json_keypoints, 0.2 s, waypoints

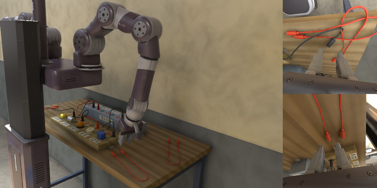R 135 -341 892, 11 44 -89, -97 24 0, 27. L 75 452 890, 44 -14 -89, 29 96 -1, 33. Base. Camera -512 -1049 1348, 70 67 -25, 70 -71 5
{"right": {"points": [122.2, -393.8, 998.7, 158.3, -347.0, 891.6, 112.2, -335.5, 891.6]}, "left": {"points": [22.6, 468.5, 996.6, 82.6, 477.5, 889.7, 67.2, 426.3, 890.1]}, "base": [0.0, 0.0, 0.000]}

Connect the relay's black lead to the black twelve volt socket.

{"right": {"points": [121.6, -394.0, 994.5, 157.9, -347.4, 887.4, 111.6, -336.9, 886.8]}, "left": {"points": [22.8, 468.6, 996.6, 82.7, 477.6, 889.5, 67.4, 426.3, 890.1]}}
